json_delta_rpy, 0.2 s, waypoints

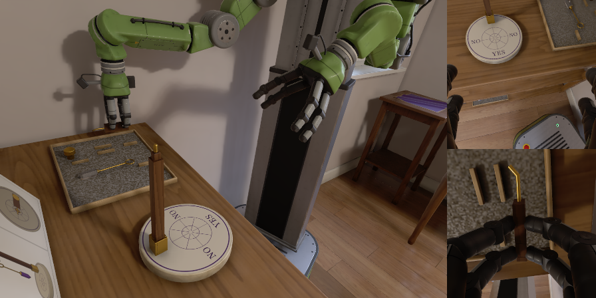R 422 -364 65, 0 0 -100, -46 -89 0, 5, tips 19 -12 145, 18 10 144, -18 10 144, -18 -11 144. L 361 89 220, 57 -40 -72, -54 -84 5, 126, tips 18 74 147, 18 -74 147, -18 -74 147, -18 74 147. Camera 882 277 430, -74 -45 -49, -56 82 10

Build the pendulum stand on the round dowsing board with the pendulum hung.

{"right": {"position": {"x": 2.4, "y": 2.5, "z": 0.4}, "rotation": {"roll": 0.0, "pitch": 0.0, "yaw": 3.0}, "grip": 0.00, "thumb": {"thumb_x": 0.0, "thumb_y": 22.7, "thumb_z": -12.3}, "index": {"index_x": 0.0, "index_y": -31.6, "index_z": -19.5}, "middle": {"middle_x": 0.0, "middle_y": -32.4, "middle_z": -19.5}, "ring": {"ring_x": 0.0, "ring_y": 33.2, "ring_z": -20.6}}, "left": {"position": {"x": -0.1, "y": 0.1, "z": 0.0}, "rotation": {"roll": 0.0, "pitch": -0.1, "yaw": 0.0}}}
